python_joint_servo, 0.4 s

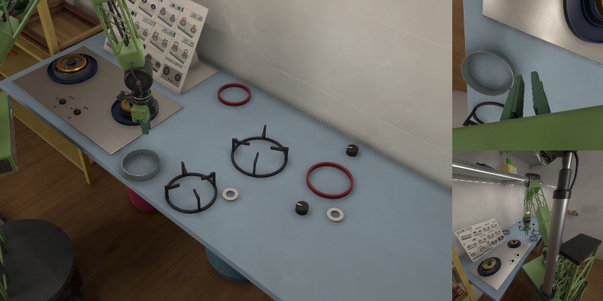R joints 13 35 133 0 12 15, 616 -123 938, 0 0 -100, 46 89 0, 15. Torso joints 698. Base. Camera 445 -1400 2077, 24 67 -70, 94 -34 0
arm.servo_j([0.218, 0.604, 2.328, 0.001, 0.213, 0.258])
arm.gripper.move(0.015)
torso.move(0.698)
base.move(0.000, 0.000, 0.000)

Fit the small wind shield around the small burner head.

arm.servo_j([0.218, 0.604, 2.328, -0.008, 0.213, 0.268])
base.move(-0.004, 0.007, -0.065)
